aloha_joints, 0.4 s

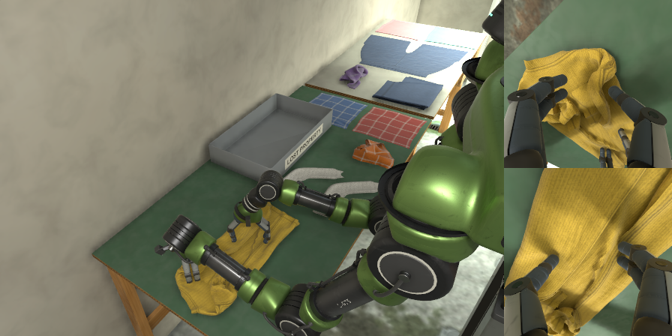R joints -21 17 88 11 -66 163, 591 -6 20, -1 0 -100, -80 -60 1, 87, tips 0 -53 146, 12 51 147, -12 51 147. L joints 4 21 87 27 -78 139, 644 211 59, 0 -1 -100, 78 -63 0, 60, tips 0 39 145, 12 -38 147, -12 -38 147. Torso joints 601. Base. Camera 39 663 1004, 48 -61 -62, -80 -59 -4
[0.070, 0.373, 1.527, 0.467, -1.369, 2.426, 0.48, 0.000, 0.039, 0.145, 0.012, -0.038, 0.147, -0.012, -0.038, 0.147, -0.363, 0.292, 1.532, 0.201, -1.158, 2.839, 0.69, 0.000, -0.053, 0.146, 0.012, 0.051, 0.147, -0.012, 0.051, 0.147, 0.601, 0.000, 0.000, 0.000]

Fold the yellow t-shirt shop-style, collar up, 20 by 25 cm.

[0.080, 0.292, 1.757, 0.447, -1.418, 2.541, 0.48, 0.000, 0.040, 0.145, 0.012, -0.038, 0.147, -0.012, -0.038, 0.147, -0.362, 0.289, 1.531, 0.203, -1.152, 2.836, 0.68, 0.000, -0.053, 0.146, 0.012, 0.050, 0.147, -0.012, 0.050, 0.147, 0.601, 0.000, 0.000, 0.000]
